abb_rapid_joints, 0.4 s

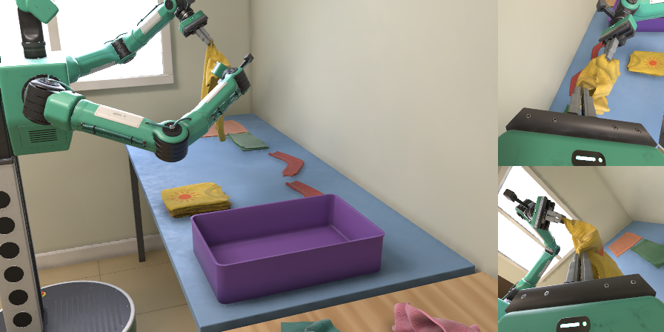R joints 71 29 -55 80 142 -51 -30, 693 -7 408, 0 100 1, 82 1 -57, 3. L joints 97 41 -61 91 93 -75 -32, 690 147 501, 49 -56 -67, -87 -24 -43, 4. Torso joints 637. Base. Camera 166 -1900 740, 30 89 -34, 95 -32 -2
T_ROB_R: MoveAbsJ [70.6,29.2,-55.3,79.5,141.8,-51.5,-30.5], vmax, fine, tool0;
T_ROB_R: g_MoveTo 3.4;
T_ROB_L: MoveAbsJ [96.7,40.9,-61.5,90.8,93.2,-74.9,-31.8], vmax, fine, tool0;
T_ROB_L: g_MoveTo 3.9;
Set_torso [636.6];
Set_base [0.0,0.0,0.0];

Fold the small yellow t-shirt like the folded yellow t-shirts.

T_ROB_R: MoveAbsJ [76.3,31.3,-57.8,80.4,139.2,-52.7,-9.7], vmax, fine, tool0;
T_ROB_R: g_MoveTo 1.9;
T_ROB_L: MoveAbsJ [91.5,41.7,-59.2,88.7,99.0,-72.1,-37.4], vmax, fine, tool0;
T_ROB_L: g_MoveTo 1.0;
Set_torso [637.8];
Set_base [0.1,0.0,0.0];
